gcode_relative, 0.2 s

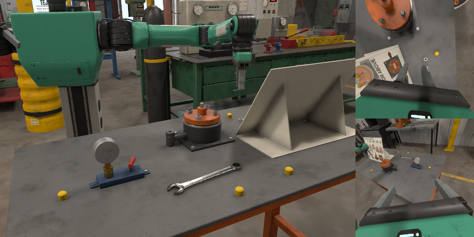R 444 -81 337, 47 71 -53, 82 -58 -4, 110. L 367 695 166, 1 -1 -100, -99 11 -1, 36. Base. Camera 1394 374 426, -94 8 -35, 9 100 -2

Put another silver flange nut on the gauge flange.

T2 G91 G1 X-27.0 Y37.4 Z-18.4 A0.0 B0.1 C14.4 S36.1
